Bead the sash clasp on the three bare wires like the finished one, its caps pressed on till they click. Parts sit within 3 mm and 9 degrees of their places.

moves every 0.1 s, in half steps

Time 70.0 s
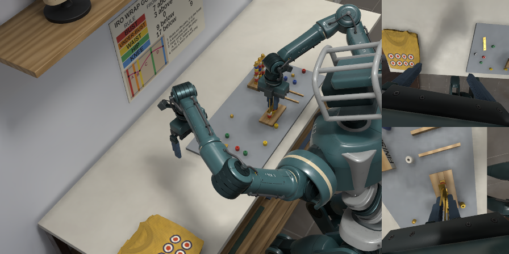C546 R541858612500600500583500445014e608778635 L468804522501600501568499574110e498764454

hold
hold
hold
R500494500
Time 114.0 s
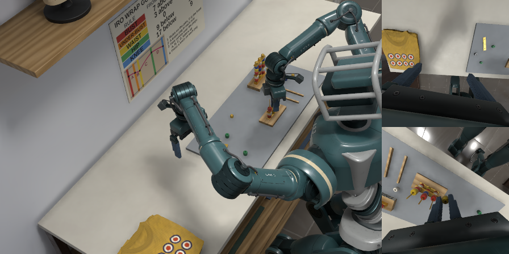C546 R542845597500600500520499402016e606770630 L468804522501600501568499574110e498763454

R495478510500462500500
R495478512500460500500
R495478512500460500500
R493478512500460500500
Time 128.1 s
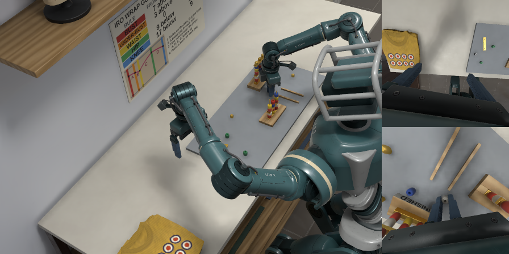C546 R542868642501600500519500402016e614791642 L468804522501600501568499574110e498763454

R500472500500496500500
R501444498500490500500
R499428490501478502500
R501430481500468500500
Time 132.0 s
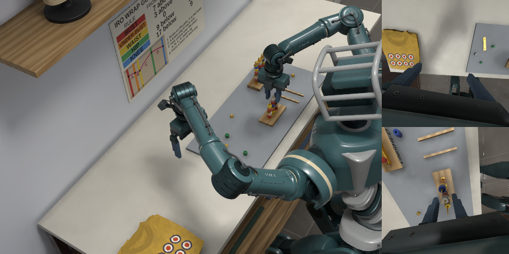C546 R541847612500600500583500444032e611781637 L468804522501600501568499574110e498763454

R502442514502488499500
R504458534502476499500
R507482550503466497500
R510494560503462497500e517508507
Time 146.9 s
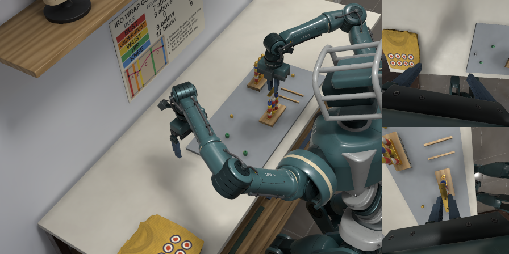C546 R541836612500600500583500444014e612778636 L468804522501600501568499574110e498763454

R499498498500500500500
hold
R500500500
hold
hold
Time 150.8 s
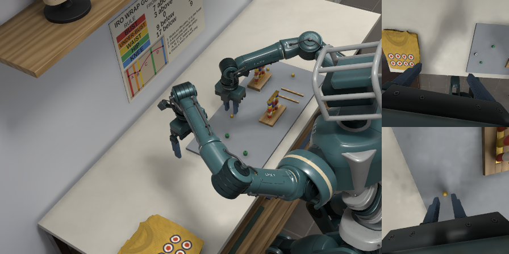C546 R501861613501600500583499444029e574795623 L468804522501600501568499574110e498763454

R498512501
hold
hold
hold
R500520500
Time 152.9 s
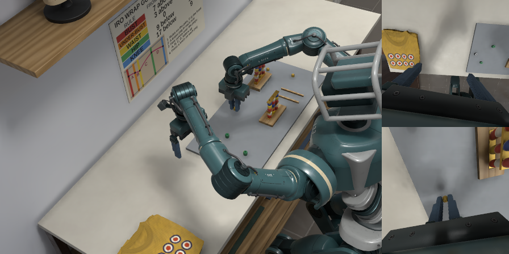C546 R506857613500600501583500444013e578792625 L468804521501600501568499574110e498763454

R583432510
R591438510
R595442509
R597446510
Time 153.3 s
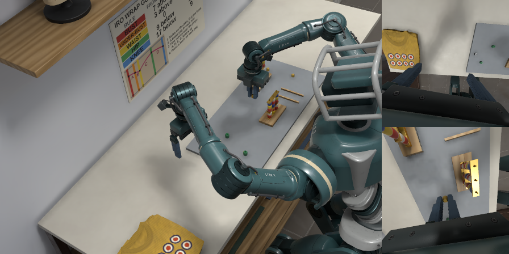C546 R525844615499600500583501444013e595783633 L468804522501600501568499574110e498763454

R597450510
R595456511e591478518
R578470508
R558482505
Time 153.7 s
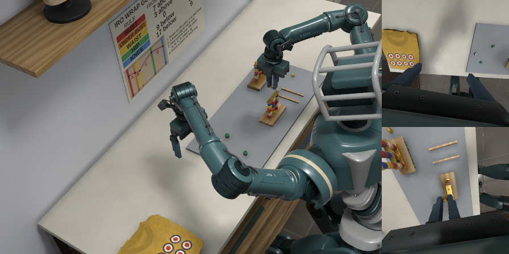C546 R541836617499600500583501444013e613779637 L468804522501600501568499574110e498763454

R530492503
hold
R500500500
hold
hold
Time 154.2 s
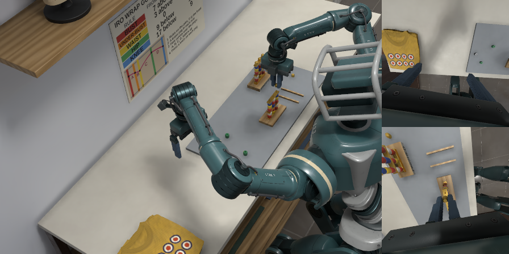C546 R545835617500600500583500444013e617779638 L468804522501600501568499574110e498763454

R500514500
R500526500
R500528500
R500520500
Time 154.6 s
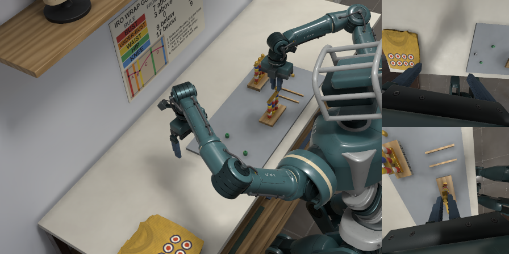C546 R545840617500600500583500444013e617780638 L468804522501600501568499574110e498763454

R500514500
R500512500
R500510500
R500508500
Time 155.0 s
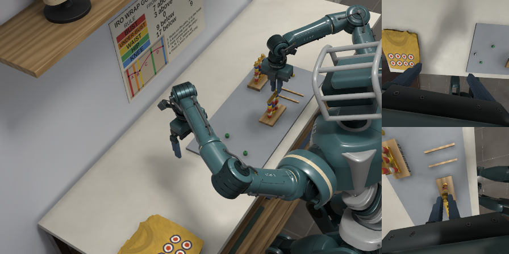C546 R545842617500600500583500444013e616782639 L468804522501600501568499574110e498763454

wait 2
R500500500
hold
R500500500500500500515
hold
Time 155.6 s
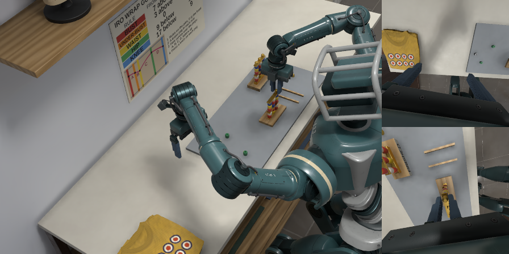C546 R545842617500600500583500444021e616782639 L468804522501600501568499574110e498763454

hold
hold
R501496502
R505474511
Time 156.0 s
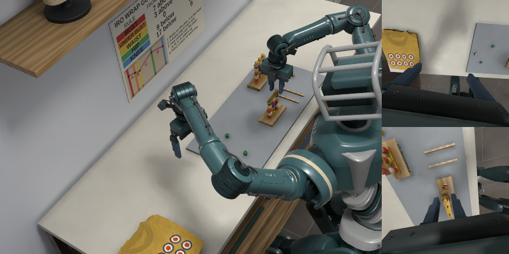C546 R545842618500600500583500444028e616782639 L468804522501600501568499574110e498763454

R512452526
R525460555e540496502
R538486583e555510508
R545510599e558524512
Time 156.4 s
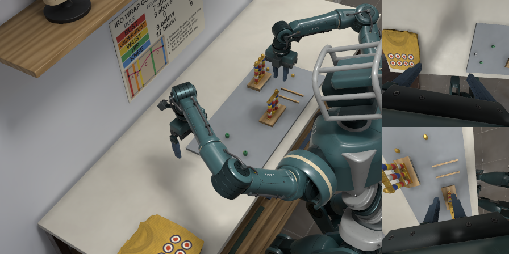C546 R551836630500600500583500444028e624782640 L468804522501600501568499574110e498763454

R545522599e554532513
R544534595e547534511
R543540594e542532508
R542550592e536534508
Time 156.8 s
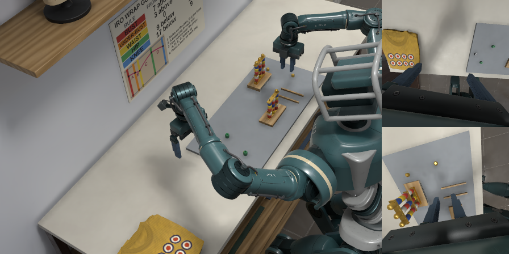C546 R561843650500600500583500444028e634788642 L468804522501600501568499574110e498764454

R539556588e531534507
R537566579e523532506
R529570567
R520566546
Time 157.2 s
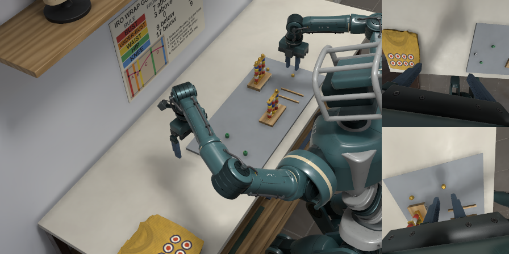C546 R567855664500600500583500444028e639795643 L468804522501600501568499574110e498764454

R512554526
R505532509
hold
hold
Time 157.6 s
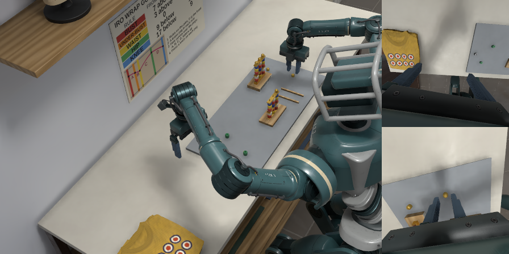C546 R569862667500600500583500444028e639798644 L468804522501600501568499574110e498764454

hold
hold
R500520500
R499538498
R499536498
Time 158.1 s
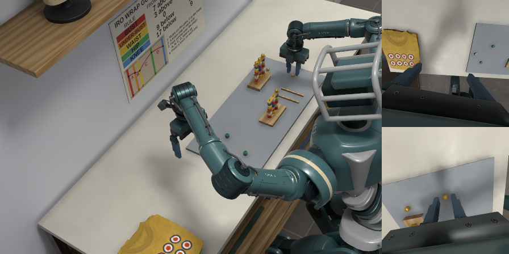C546 R569866667500600500583500444028e639799644 L468804522501600501568499574110e498764454

R500520500
hold
hold
hold
R500500500500500500472
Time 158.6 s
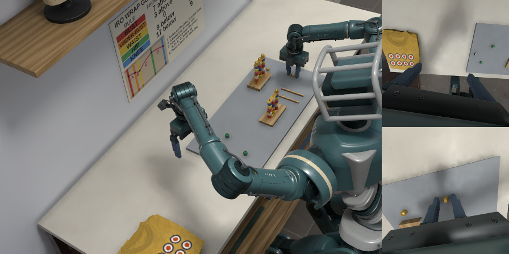C546 R569868667500600500583500444028e639800644 L468804522501600501568499574110e498764454

hold
hold
hold
hold
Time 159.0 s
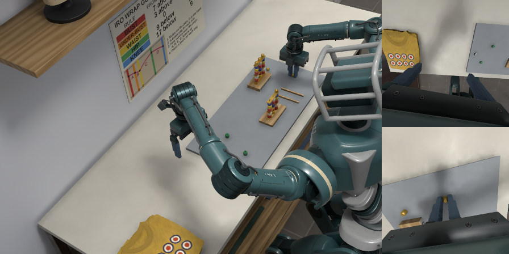C546 R569868667500600500583500444013e639800644 L468804522501600501568499574110e498764454

hold
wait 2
R497472497
R495444489
R484428469e498470494
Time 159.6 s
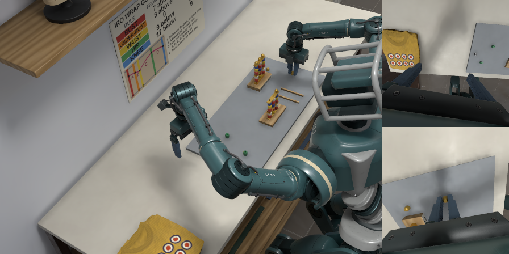C546 R568863667500600500583500444013e639799644 L468804522501600501568499574110e498764454

R475430447e492466494
R466434429e484466495
R463444421e475468495
R460450418
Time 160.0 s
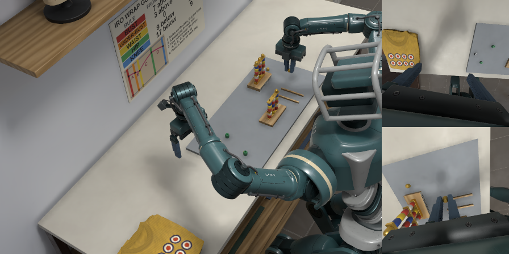C546 R562850653500600500583500444013e636792643 L468804522501600501568499574110e498763454

R460454416
R460460416
R459462414
R459466412e452466487
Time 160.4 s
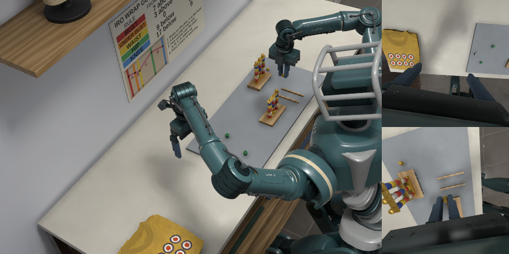C546 R553841636500600500583500444013e628786641 L468804522501600501568499574110e498763454

R458468410e449464484
R457472413e446466481
R458478417e446472481
R467492433e455480484
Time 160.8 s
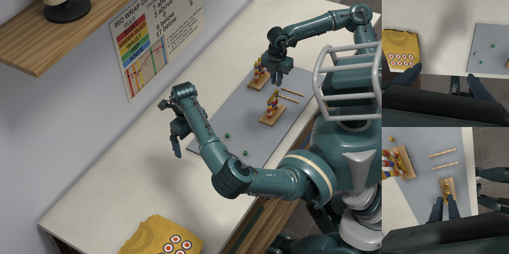C546 R544835618500600500583500444013e616779638 L468804522501600501568499574110e498763454

R480502454
R491506478
R496502493
hold
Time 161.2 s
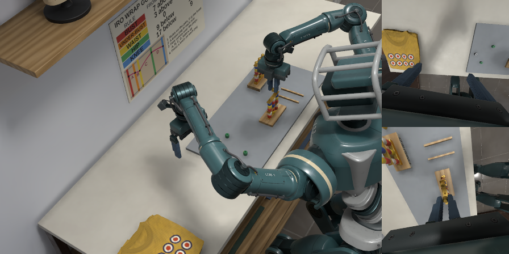C546 R541835612500600500583500444013e612777636 L468804522501600501568499574110e498763454

hold
hold
R500516500
R500528500
R501528502
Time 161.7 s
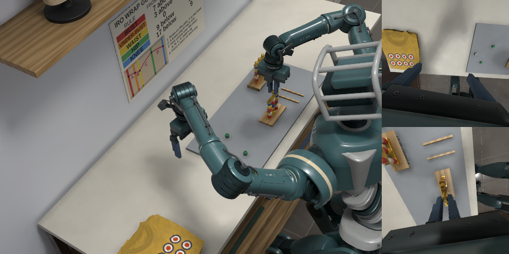C546 R541839612500600500583500444013e612779637 L468804522501600501568499574110e498763454

R501518502
R500514500
R500512500
R500510500
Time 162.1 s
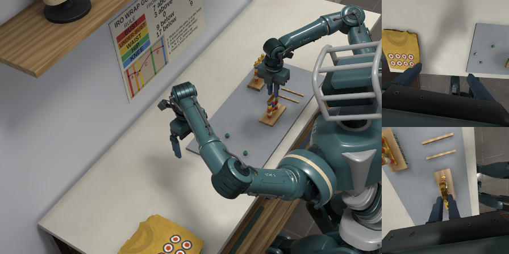C546 R541842612500600500583500444013e611780637 L468804522501600501568499574110e498763454

R500508500
hold
hold
hold
R500500500500500500515
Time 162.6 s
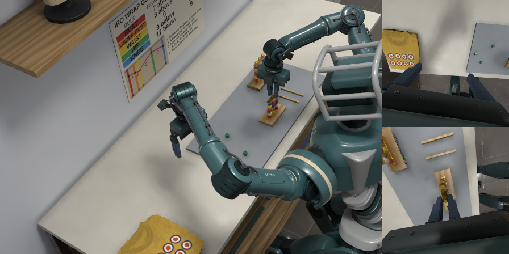C546 R541842612500600500583500444013e611780638 L468804522501600501568499574110e498763454

hold
hold
hold
R500490500500504500500
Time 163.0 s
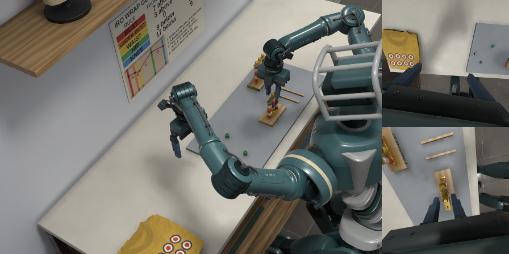C546 R541842612500600500583500444028e611780638 L468804522501600501568499574110e498763454

R501472502500510500500
R500462508500520500500
R501466516502530499500
R501474525502538499500
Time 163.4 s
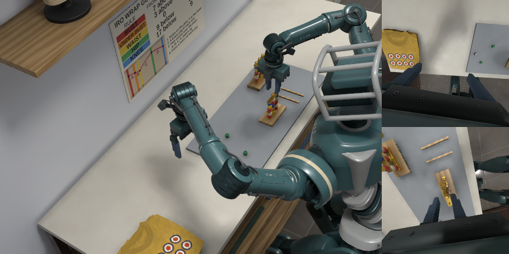C546 R541836614500600500575500434028e612778637 L468804522501600501568499574110e498763454

R502482529502540499500e508486493
R501486531502540499500e508486493
R502488533501538498500
R500490534499538498500
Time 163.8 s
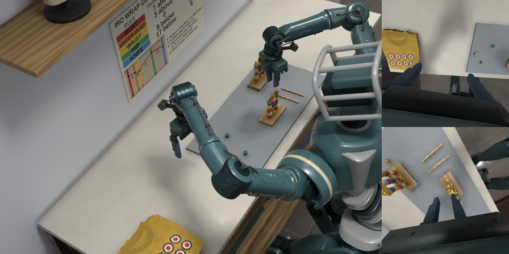C546 R542833620502600501553500415028e614776635 L468804522501600501568499574110e498763454

R502492533500538500500
R502492533502540499500
R502492535501540498500
R502496533501538498500
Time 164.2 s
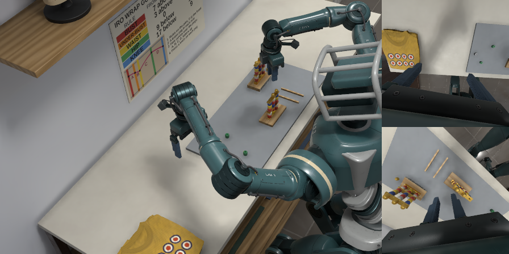C546 R542831627503600501527500404028e615775636 L468804522501600501568499574110e498763454

R502496535501538498500
R502496535499538498500
R500496534499538498500
R500496534500540500500e499494496
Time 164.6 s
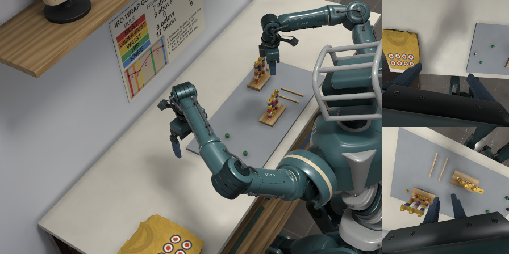C546 R543830634505600499500500400028e615775636 L468804522501600501568499574110e498763454

R502498533501538498500e499492496
R502498533501538498500e498498499
R502500533499538498500e496500499
R500498534500540500500
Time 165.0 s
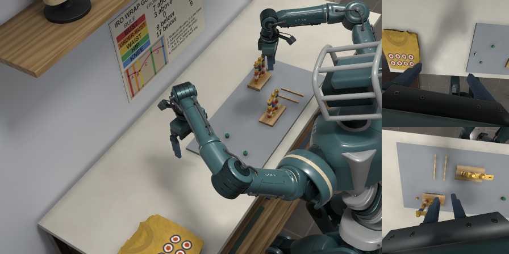C546 R543830641506600498472500404028e614775635 L468804522501600501568499574110e498763454

R500498534500538500500
R502500533499538498500
R502502535499538498500
R500500535499540498500
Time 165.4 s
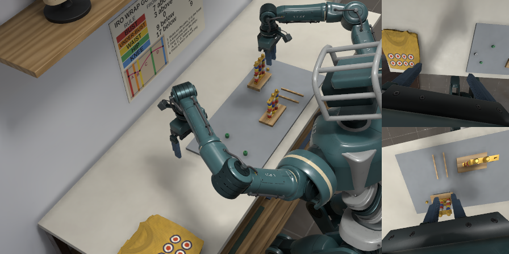C546 R543830648506600496446500416028e613775635 L468804522501600501568499574110e498763454

R500500534499540498500
R499502532499538498500
R502502533498538501500
R502502535498538501500
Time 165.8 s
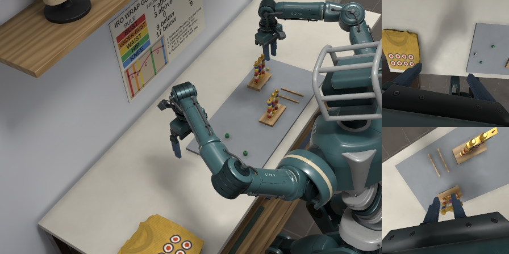C546 R543830655506600493425500434028e612776636 L468804522501600501568499574110e498763454

R502502535499538498500
R500504534499538498500
R499504532498540499500
R500506534498538501500
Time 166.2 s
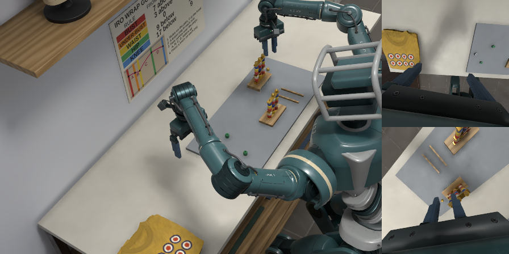C546 R544831662504599491409500457028e609778636 L468804522501600501568499574110e498763454

R500506534500538500500
R500506534500540500500
R499506532498538501500
R500508534498538501500
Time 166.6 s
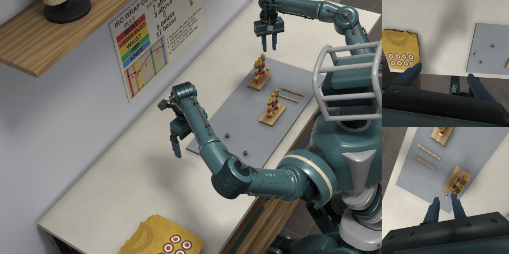C546 R544832669501599489401500484028e607780636 L468804522501600501568499574110e498763454

R500510534498538499500
R500512534498540501500
R499514530498540501500
R500516529498538501500
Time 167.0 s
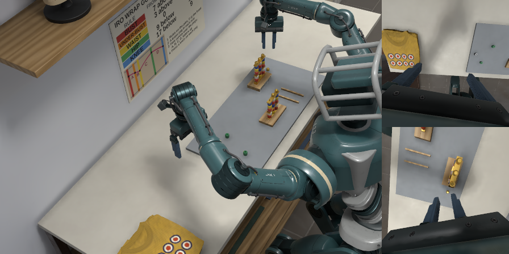C546 R544834676498599487401500513028e604784637 L468804522501600501568499574110e498763454

R498518528498538501500
R499532523500536500500
R498550513500528500500e508530514
R500574506500518500500e517540520
